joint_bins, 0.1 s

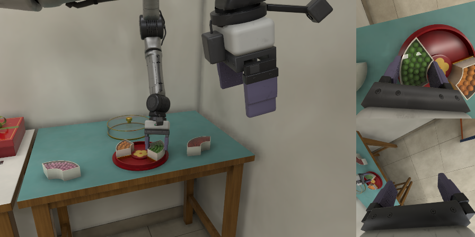R joints 50 21 -61 83 -121 82 -2, 558 -62 1220, 5 26 -96, 79 -60 -12, 94. L joints -32 25 -31 74 42 -11 129, 57 228 845, 28 -35 -90, -77 -63 0, 63. Torso joints 737. Base. Camera 736 -409 1317, -62 70 -35, 74 67 1

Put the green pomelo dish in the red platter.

128 128 128 128 128 128 128 255 128 128 128 128 128 128 128 159 128 128 128 128
